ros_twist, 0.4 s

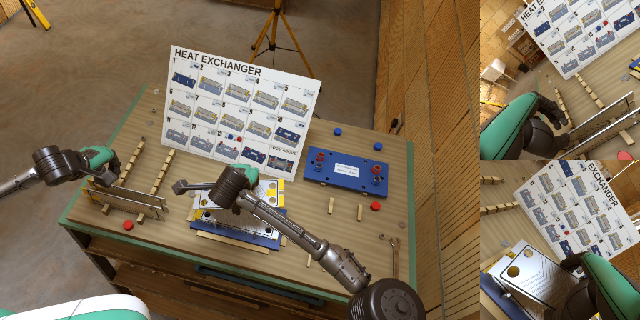R 517 -70 152, 0 -17 -99, 98 19 -3, 64, tips 15 9 124, 24 91 125, 6 85 125, -10 41 59, -21 40 54. L 486 257 136, 0 1 -100, -100 -1 0, 11, tips 15 -34 124, 24 -59 125, 7 -60 125, -10 -41 66, -22 -39 59. Base. Camera 85 -162 907, 58 13 -81, 26 -97 4

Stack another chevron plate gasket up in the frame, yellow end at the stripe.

right_twist: {linear: {x: 0.002, y: -0.012, z: -0.094}, angular: {x: 0.31, y: -0.02, z: -0.37}}
right_gripper: {position: 0.049}
right_thumb: {thumb_x: 0.000, thumb_y: 0.000, thumb_z: 0.000}
right_index: {index_x: 0.000, index_y: 0.000, index_z: 0.000}
right_middle: {middle_x: 0.000, middle_y: 0.000, middle_z: 0.000}
right_ring: {ring_x: 0.000, ring_y: 0.000, ring_z: 0.000}
right_little: {little_x: 0.000, little_y: 0.000, little_z: 0.000}
left_twist: {linear: {x: 0.000, y: 0.000, z: 0.000}, angular: {x: 0.00, y: 0.00, z: 0.00}}
left_gripper: {position: 0.011}
left_thumb: {thumb_x: 0.000, thumb_y: 0.000, thumb_z: 0.000}
left_index: {index_x: 0.000, index_y: 0.000, index_z: 0.000}
left_middle: {middle_x: 0.000, middle_y: 0.000, middle_z: 0.000}
left_ring: {ring_x: 0.000, ring_y: 0.000, ring_z: 0.000}
left_little: {little_x: 0.000, little_y: 0.000, little_z: 0.000}
cmd_vel: {linear: {x: 0.000, y: 0.000}, angular: {z: 0.000}}
